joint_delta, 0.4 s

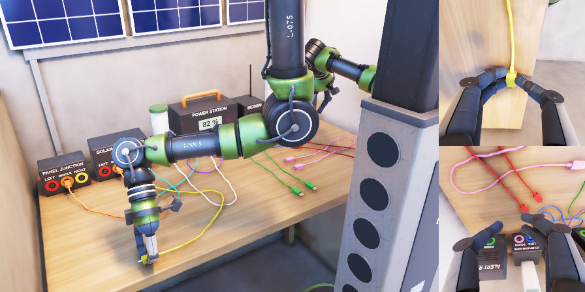R joints -11 -11 113 -41 -98 -83, 420 -234 131, 17 0 -99, 0 100 0, 29, tips 0 -24 145, 12 23 146, -12 23 147. L joints 61 -13 96 -37 -98 -63, 151 496 22, 0 7 -100, -100 5 0, 10, tips 0 12 143, 12 -15 146, -12 -14 147. Torso joints 734. Base. Camera -448 605 584, 80 -41 -45, -47 -88 -4

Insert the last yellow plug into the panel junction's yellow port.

R500500500500500500499t500500500i500500500m500500500 L499492561494457468490t500464475i500534481m500535480 B500500500
